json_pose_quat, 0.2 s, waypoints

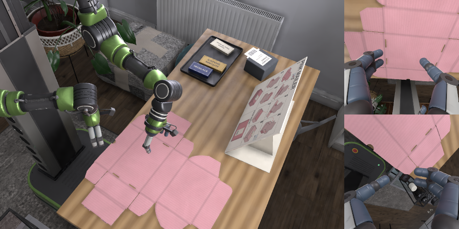R 331 -57 920, 26 -24 -93, 69 -63 36, 47, tips 0 -33 130, 12 31 131, -12 31 131. L 518 57 920, 0 2 -100, -7 -100 -2, 78, tips 0 49 145, 12 -47 147, -12 -47 147. Base. Camera 850 -451 1900, -28 53 -80, 86 51 3
{"right": {"position": [0.331, -0.057, 0.920], "rotation": [0.166, 0.899, 0.399, 0.071], "gripper": 0.047, "thumb": [0.000, -0.033, 0.130], "index": [0.012, 0.031, 0.131], "middle": [-0.012, 0.031, 0.131]}, "left": {"position": [0.518, 0.057, 0.920], "rotation": [0.010, -0.999, 0.036, 0.003], "gripper": 0.078, "thumb": [0.000, 0.049, 0.145], "index": [0.012, -0.047, 0.147], "middle": [-0.012, -0.047, 0.147]}, "base": [0.000, 0.000, 0.000]}

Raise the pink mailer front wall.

{"right": {"position": [0.330, -0.056, 0.895], "rotation": [0.165, 0.899, 0.399, 0.072], "index": [0.012, 0.032, 0.131], "middle": [-0.012, 0.032, 0.131]}, "left": {"position": [0.518, 0.056, 0.895], "rotation": [0.010, -0.999, 0.036, 0.002], "gripper": 0.079, "thumb": [0.000, 0.049, 0.146]}}
